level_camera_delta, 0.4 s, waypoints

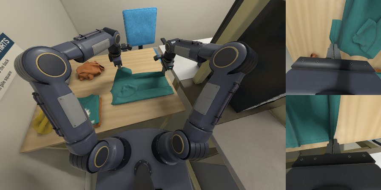R 161 530 549, -4 99 14, -26 -15 96, 3. L -164 466 519, -4 99 14, 25 15 -96, 2. Base. Head -5 58. Camera 585, 0 85 53, 100 0 0

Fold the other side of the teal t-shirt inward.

R506494480511500503497 L513485448511500503498 B501499500 E499499
